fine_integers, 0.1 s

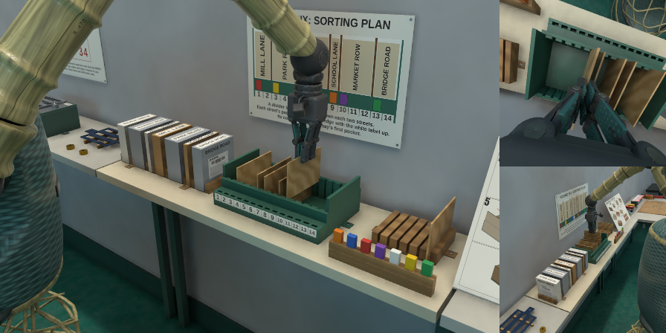R 763 -25 154, -3 -2 -100, -52 86 0, 3. Base. Camera 295 -976 585, 30 87 -40, 94 -33 -3
76334,-2485,15397,8308,-29891,217,304,0,0,0

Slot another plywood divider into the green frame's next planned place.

76073,-2661,13775,8400,-30220,38,2,-2,1,0
